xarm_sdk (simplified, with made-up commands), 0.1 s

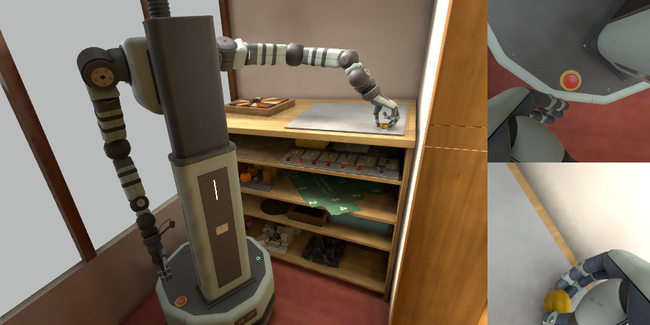R -330 -642 826, -2 -1 -100, -78 -62 2, 24, tips 13 19 105, 20 56 106, 5 57 106, -8 34 55. L -79 202 418, -92 0 -39, -39 -1 92, 81, tips 13 10 103, 18 -89 104, 3 -90 105, -11 -90 102. Base. Camera -874 279 1144, 80 -45 -40, -53 -84 -10
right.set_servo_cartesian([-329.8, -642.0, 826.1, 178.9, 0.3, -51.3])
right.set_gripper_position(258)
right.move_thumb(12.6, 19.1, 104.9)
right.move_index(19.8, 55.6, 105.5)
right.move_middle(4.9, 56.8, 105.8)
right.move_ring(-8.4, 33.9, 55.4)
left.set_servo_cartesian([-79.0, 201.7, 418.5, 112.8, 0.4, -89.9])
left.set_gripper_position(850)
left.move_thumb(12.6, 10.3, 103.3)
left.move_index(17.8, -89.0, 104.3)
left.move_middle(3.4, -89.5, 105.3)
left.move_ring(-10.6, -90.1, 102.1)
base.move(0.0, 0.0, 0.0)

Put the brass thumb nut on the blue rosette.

right.set_servo_cartesian([-329.4, -642.3, 826.1, 178.9, 0.3, -51.3])
right.set_gripper_position(106)
right.move_thumb(13.1, 25.5, 103.3)
right.move_index(19.8, 54.1, 104.5)
right.move_middle(5.0, 55.0, 104.3)
right.move_ring(-8.3, 34.1, 54.8)
base.move(-0.1, -0.2, 0.0)
